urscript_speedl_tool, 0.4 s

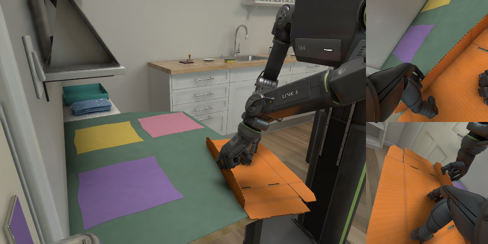R 242 422 727, -2 100 -2, -51 -2 -86, 81, tips 13 -7 103, 18 89 104, 3 90 105, -10 90 102, -24 88 86. L 153 390 602, 21 98 1, 97 -21 8, 28, tips 13 -12 90, 13 -68 92, 6 -37 63, -8 -33 56, -18 -33 50. Base. Camera 435, 0 37 93, 100 1 0

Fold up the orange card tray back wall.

speedl(in_tool([0.000, 0.000, 0.000, 0.00, 0.00, 0.00]), a=5) # right
rq_move(35) # right
set_thumb([0.000, 0.000, 0.000]) # right
set_index([0.000, 0.000, 0.000]) # right
set_middle([0.000, 0.000, 0.000]) # right
set_ring([0.000, 0.000, 0.000]) # right
set_little([0.000, 0.000, 0.000]) # right
speedl(in_tool([0.000, 0.022, 0.008, 0.00, 0.00, 0.00]), a=5) # left
rq_move(169) # left
set_thumb([0.000, 0.000, 0.000]) # left
set_index([0.000, 0.000, 0.000]) # left
set_middle([0.000, 0.000, 0.000]) # left
set_ring([0.000, 0.000, 0.000]) # left
set_little([0.000, 0.000, 0.000]) # left
set_base([0.000, 0.000, 0.000])
